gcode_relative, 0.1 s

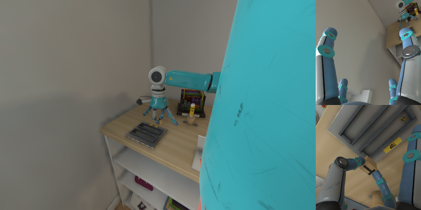R 351 -469 85, -1 -1 -100, 2 -100 1, 23, tips 0 -17 123, 88 0 115, 0 19 123, -89 0 115. L 409 291 410, 36 -93 -7, -92 -37 11, 126, tips 0 73 123, 73 0 123, 0 -73 123, -73 0 123. Base. Head -59 25. Camera 123 -79 376, 47 -78 -42, -86 -51 0

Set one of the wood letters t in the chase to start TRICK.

T1 G91 G1 X1.4 Y0.7 Z-6.5 A0.0 B0.0 C0.0 S8.2
